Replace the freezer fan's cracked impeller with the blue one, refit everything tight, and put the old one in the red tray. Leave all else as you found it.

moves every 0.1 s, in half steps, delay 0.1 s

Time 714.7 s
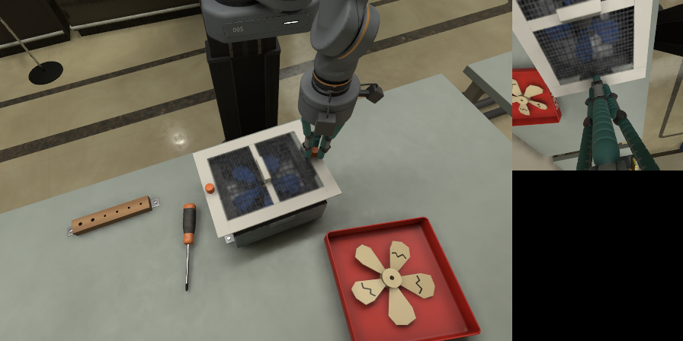C559 R528639344500600500424500565017e523513371

R499520499500500500500
R499518499
R499520499
R499522499
hold
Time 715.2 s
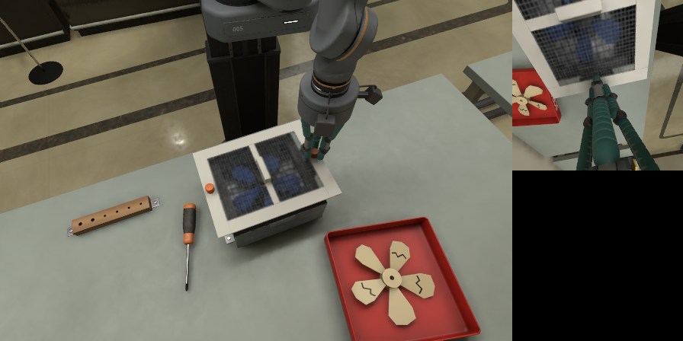C559 R528640344500600499424501565017e524514371

hold
R499520499
R499516499
R499510499
R499504499
R499500499
R499496499
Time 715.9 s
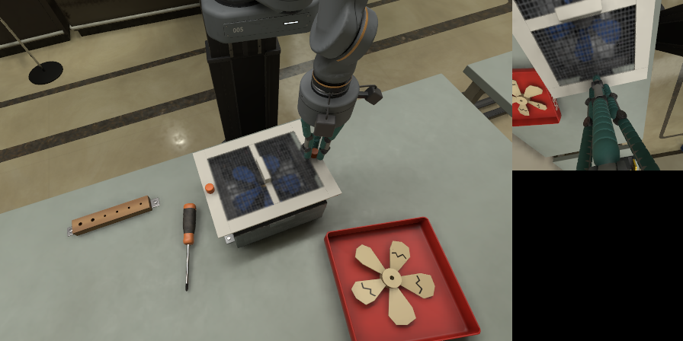C559 R528640344500600499424501565017e523513371

hold
hold
R499496499500500500517
hold
hold
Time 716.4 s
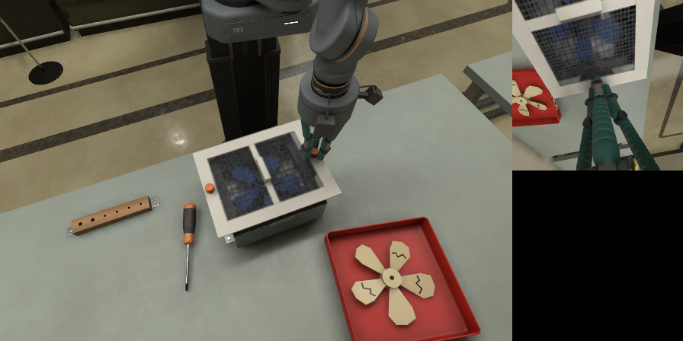C559 R528639344500600500424501565025e523513371

hold
hold
hold
hold
R499486501500500500540
R499468504500500500540
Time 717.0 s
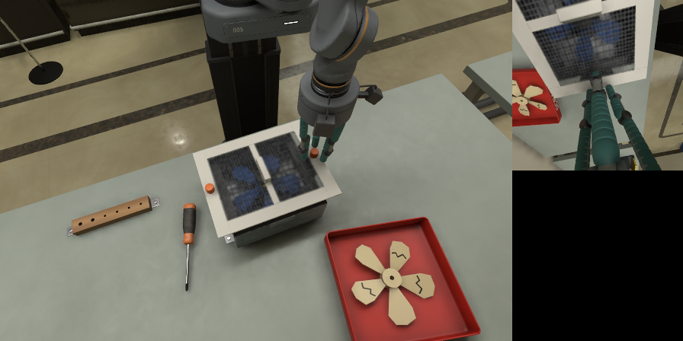C559 R528639344500600500424500565034e523512372

R495442514500500500540
R491422527500500500540
R485410541500500500539e483460602
R480410550
R484430543
